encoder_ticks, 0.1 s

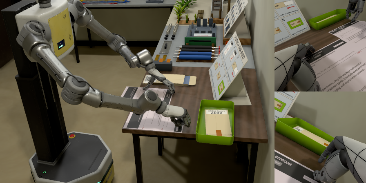R joints 54 40 -77 66 15 -24 84, 832 -211 23, 26 17 -95, 96 5 27, 12, tips 15 30 134, 16 71 135, 7 47 80, -11 44 71. L joints 26 35 -48 105 24 -56 59, 615 107 -2, -5 -34 -94, -99 13 1, 104, tips 6 40 114, 25 -143 112, 7 -142 113, -11 -143 109. Torso joints 711. Base. Camera 1086 -1551 1000, -29 82 -49, 95 30 -7
2660,2502,1169,2794,2215,1774,3006,12,15,30,134,16,71,135,7,47,80,-11,44,71,2339,2449,1503,3242,2324,1408,2724,104,6,40,114,25,-143,112,7,-142,113,-11,-143,109,711,0,0,2048

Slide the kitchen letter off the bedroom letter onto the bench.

2634,2560,1200,2905,2169,1725,3029,32,12,15,134,16,79,135,7,47,80,-11,44,70,2334,2438,1529,3246,2286,1409,2757,104,6,40,114,25,-142,111,6,-142,112,-13,-141,111,710,0,0,2048
